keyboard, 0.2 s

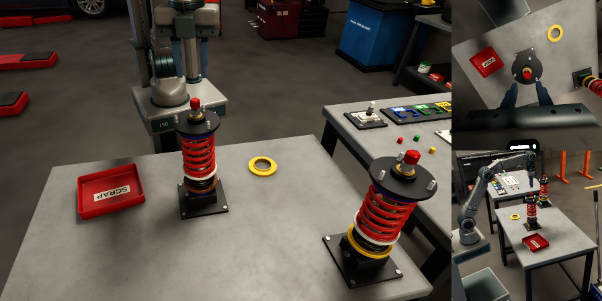R -69 232 560, 0 100 1, 100 0 -4, 38. Base. Camera 618, 0 62 79, 100 0 0

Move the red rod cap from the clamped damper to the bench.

> f14
